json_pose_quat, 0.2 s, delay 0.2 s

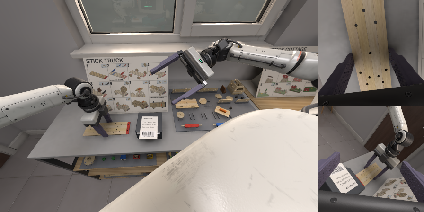R 382 -226 258, 8 95 -30, 90 6 43, 128. L 512 29 14, 0 0 -100, 86 -50 0, 72. Base. Head -33 49. Camera 135 -43 498, 55 -36 -75, -55 -84 0
{"right": {"position": [0.382, -0.226, 0.258], "rotation": [0.287, -0.452, -0.668, -0.517], "gripper": 0.128}, "left": {"position": [0.512, 0.029, 0.014], "rotation": [0.002, -0.867, -0.498, -0.002], "gripper": 0.072}, "base": [0.000, 0.000, 0.000], "head": [-0.578, 0.850]}

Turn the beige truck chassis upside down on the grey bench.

{"right": {"position": [0.409, -0.188, 0.241], "rotation": [0.401, -0.475, -0.570, -0.537]}, "left": {"gripper": 0.062}}
